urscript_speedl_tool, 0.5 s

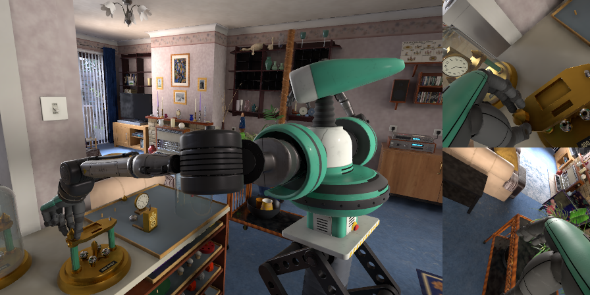R 399 50 1276, 1 100 0, -67 0 74, 96, tips 15 -12 123, 21 106 124, 4 106 125, -13 107 122, -28 104 102. L -376 371 572, 0 100 0, 85 0 -53, 22, tips 18 -28 124, 23 -64 125, 7 -65 124, -10 -40 61, -21 -40 55. Base. Camera 1332, 1 22 97, 100 -4 0

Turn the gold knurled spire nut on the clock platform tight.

speedl(in_tool([0.000, 0.000, 0.000, 0.00, 0.00, 0.00]), a=5) # right
rq_move(0) # right
set_thumb([0.000, 0.000, 0.000]) # right
set_index([0.000, 0.000, 0.000]) # right
set_middle([0.000, 0.000, 0.000]) # right
set_ring([0.000, 0.000, 0.000]) # right
set_little([0.000, 0.000, 0.000]) # right
speedl(in_tool([-0.001, 0.002, 0.002, 0.00, 0.01, -1.58]), a=5) # left
rq_move(205) # left
set_thumb([-0.004, -0.008, 0.000]) # left
set_index([0.000, 0.001, 0.002]) # left
set_middle([0.000, 0.006, 0.002]) # left
set_ring([0.000, -0.002, 0.009]) # left
set_little([-0.001, 0.002, 0.008]) # left
set_base([0.000, 0.000, 0.000])
